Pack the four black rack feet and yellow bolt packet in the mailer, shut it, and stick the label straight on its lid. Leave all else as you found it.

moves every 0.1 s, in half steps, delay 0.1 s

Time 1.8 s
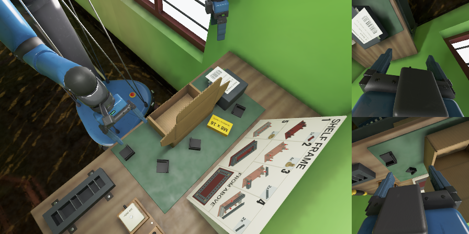C564 R469658312544586475572482567094e382628374 L546644414515598489487513598094e470616452

hold
B502500498
B506500494
B511500489
B516500483
B522500478
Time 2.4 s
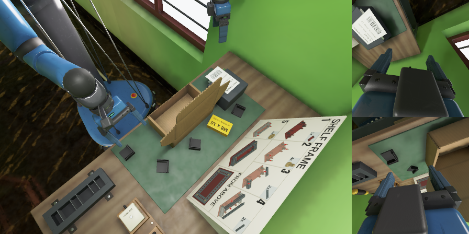C564 R468657308544586473574482564094e384628373 L549644408515598488491513599094e475616447

B526500473
B530500470
B532500467
B534499465
B535499463
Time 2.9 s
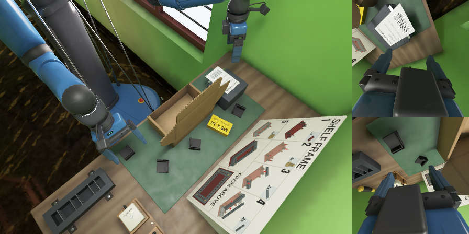C564 R469658293540586469581482556094e390628367 L559644384513598487501513599094e487616434

B535499463
B534499464
B533499465
B530500468
B527500472
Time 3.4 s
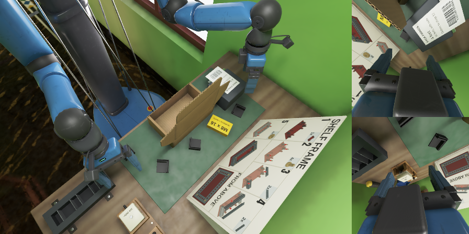C564 R465658274536586464588482544094e398628358 L568644351511598485515513598094e503616410

B523500476
B519500480
B513500486
B508500492
hold
